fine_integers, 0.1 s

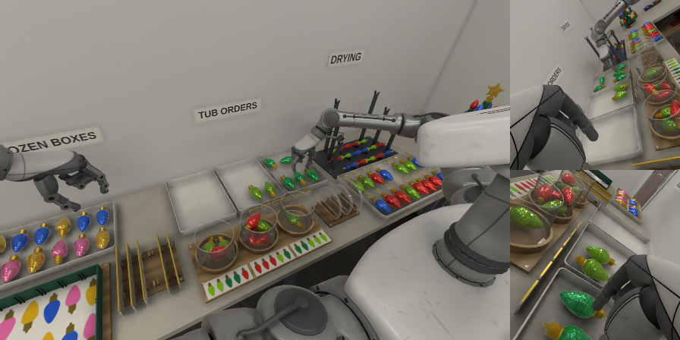R 641 -218 76, 0 0 -100, 10 100 0, 29, tips 13 19 134, 16 82 135, 7 47 80, -11 43 71. L 521 480 314, 6 -16 -99, -36 92 -17, 28, tips 14 -21 134, 17 -81 136, 7 -47 80, -11 -44 71. Base. Camera 31 328 685, 69 -37 -62, -46 -89 2
64085,-21804,7645,-1537,-31342,-56,2897,1348,1931,13366,1598,8240,13539,681,4656,7988,-1063,4338,7106,52082,48031,31365,-5808,30433,-2637,2753,1364,-2060,13417,1665,-8136,13565,695,-4728,7983,-1067,-4372,7090,0,0,0

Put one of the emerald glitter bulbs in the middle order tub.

64250,-21876,4154,-1344,-31371,-41,3175,1269,1759,13366,1596,8443,13539,680,4660,8002,-1064,4390,7033,52138,47995,31356,-5807,30439,-2637,2749,1305,-2108,13417,1666,-8137,13563,695,-4729,7923,-1065,-4374,7077,-18,5,-1
